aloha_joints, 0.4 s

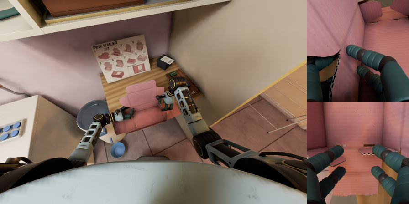R joints 21 -2 -18 84 20 -102 3, 470 -69 948, -5 24 -97, 95 33 3, 40, tips 18 -28 131, 19 28 132, -19 29 131, -19 -28 131. L joints -1 16 -3 68 103 -62 -31, 459 146 894, 45 -86 -25, -89 -41 -20, 0, tips 19 -9 124, 19 -22 129, -19 -9 128, -19 5 129. Torso joints 870. Base. Head 0 58. Camera 121 1 1556, 53 0 -85, 0 -100 0
[-0.024, 0.282, -0.057, 1.186, 1.797, -1.091, -0.540, 0.00, 0.019, -0.009, 0.124, 0.019, -0.022, 0.129, -0.019, -0.009, 0.128, -0.019, 0.005, 0.129, 0.369, -0.027, -0.322, 1.464, 0.347, -1.781, 0.057, 0.35, 0.018, -0.028, 0.131, 0.019, 0.028, 0.132, -0.019, 0.029, 0.131, -0.019, -0.028, 0.131, 0.870, 0.000, 0.000, 0.000, 0.000, 1.012]

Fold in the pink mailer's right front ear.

[-0.042, 0.275, -0.052, 1.209, 1.786, -1.068, -0.582, 0.00, 0.018, -0.015, 0.120, 0.020, -0.001, 0.121, -0.018, 0.015, 0.113, -0.018, -0.020, 0.112, -0.047, 0.148, -0.082, 1.844, 0.534, -1.584, -0.118, 0.53, 0.018, -0.038, 0.131, 0.019, 0.038, 0.132, -0.019, 0.038, 0.131, -0.019, -0.038, 0.131, 0.870, 0.000, 0.000, 0.000, 0.000, 1.012]
